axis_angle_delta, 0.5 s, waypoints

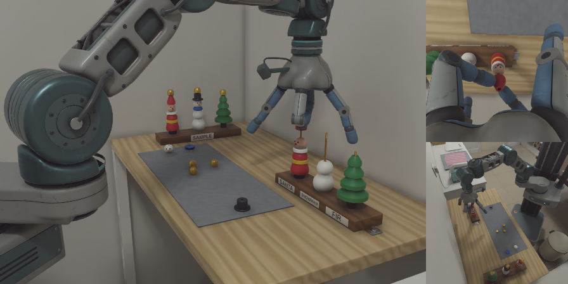R 556 -373 120, 0 0 -100, 100 10 0, 15, tips 0 -16 127, 108 0 151, 0 17 127, -97 0 156. Camera -289 -586 370, 85 43 -30, 44 -90 -2

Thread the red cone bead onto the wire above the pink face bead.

position: 0.0 0.0 -1.4; gripper: 1.4; thumb: 0.0 -0.1 -0.1; index: 0.1 0.0 0.0; middle: 0.0 0.1 0.0; ring: 0.0 0.0 0.0
